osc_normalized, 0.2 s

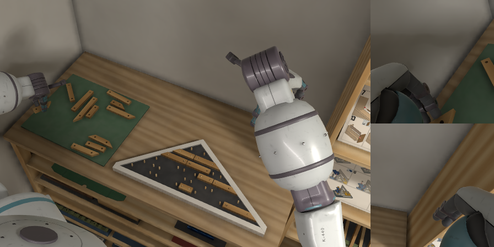R 716 60 569, 0 0 -100, 100 0 0, 119, tips 21 -14 152, 30 130 154, 6 130 155. L 335 899 85, -2 1 -100, -3 -100 -1, 19, tips 22 -37 153, 33 -76 155, 9 -77 154. Base. Camera 54 -342 1391, 41 48 -78, 78 -62 3

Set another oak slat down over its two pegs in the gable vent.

[0.000, 0.000, 0.000, 0.000, 0.000, 0.000, -1.00, 0.000, 0.000, 0.000, 0.000, 0.000, 0.000, 0.000, 0.000, 0.000, 0.069, -0.164, 0.021, -0.011, 0.000, -0.363, 0.93, 0.000, 0.000, 0.000, 0.000, 0.000, 0.000, 0.000, 0.000, 0.000, 0.000, 0.000, 0.000]
